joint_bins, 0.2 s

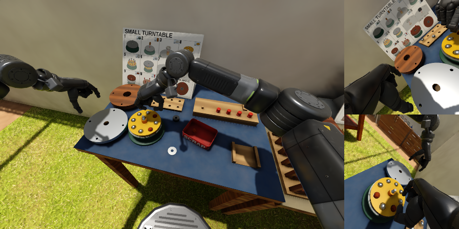R joints 94 8 -77 80 98 -64 -24, 486 135 95, 0 4 -100, -3 100 4, 14, tips 18 26 106, 17 67 108, 6 43 74, -10 40 66, -22 39 59. L joints 101 81 -85 105 88 -60 8, 502 397 103, 0 0 -100, -95 30 0, 56, tips 15 2 125, 15 -95 125, 7 -43 75, -10 -41 66, -21 -39 60. Torso joints 186. Base. Head 6 40. Camera 156 11 465, 65 7 -76, 10 -100 -1

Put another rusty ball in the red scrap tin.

124 128 130 123 133 123 110 37 128 128 128 128 128 128 128 128 128 128 128 128 128 128 128 128 128 128 128 128 128 128 149 128 128 128 128 128 128 128 128 128 128 128 128 128 128 128 128 128 128 128 128 128
